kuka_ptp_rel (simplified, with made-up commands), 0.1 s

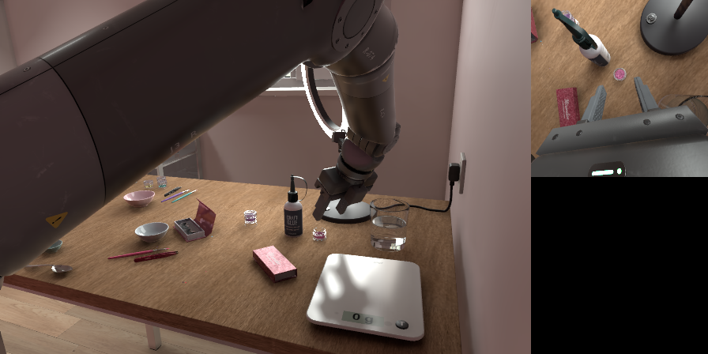R joints -6 58 36 75 3 42 -74, 662 433 79, -6 54 -84, 99 12 0, 52. Camera 251 -243 393, 35 89 -29, 92 -38 -4

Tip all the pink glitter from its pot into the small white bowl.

PTP_REL {A1 -0.83, A2 1.19, A3 -0.28, A4 -0.70, A5 -0.20, A6 -0.71, A7 0.07}
